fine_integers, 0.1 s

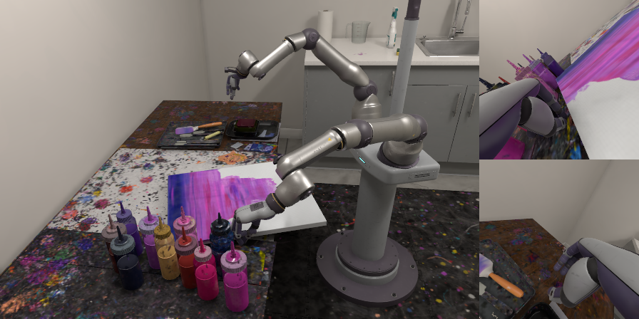R 656 -368 162, 23 -5 -97, 10 -99 7, 34, tips 16 26 137, 25 76 138, 6 77 138, -11 30 88. L 733 553 42, 28 8 -96, -96 5 -28, 0, tips 17 -45 137, 23 -57 138, 5 -54 137, -11 -29 79. Camera 809 1423 845, -8 -86 -51, -99 13 -6
65642,-36766,16158,30571,1731,3514,3396,1634,2612,13694,2473,7625,13751,550,7691,13791,-1085,3019,8809,73268,55340,4213,-19904,20732,-2023,0,1662,-4468,13655,2287,-5668,13777,550,-5418,13720,-1091,-2863,7859

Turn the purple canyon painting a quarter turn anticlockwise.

65646,-36768,16151,30573,1731,3513,3382,1658,2591,13706,2498,7629,13750,550,7729,13742,-1087,3024,8826,73855,54435,4213,-19898,20735,-2018,0,1667,-4776,13557,2286,-5459,13692,550,-5361,13692,-1089,-2861,7843
